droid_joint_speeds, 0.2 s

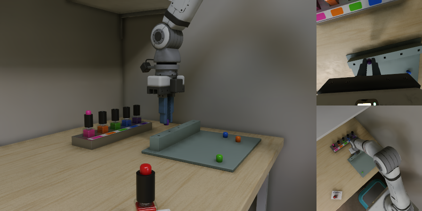R joints 8 43 101 0 36 1, 600 -78 78, -1 1 -100, -18 -98 0, 13. Torso joints 520. Camera 239 583 225, 50 -85 -14, -86 -51 1

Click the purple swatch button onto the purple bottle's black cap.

[0.15, 0.31, -0.84, 0.00, 0.53, -0.15, 1.00, 0.000]
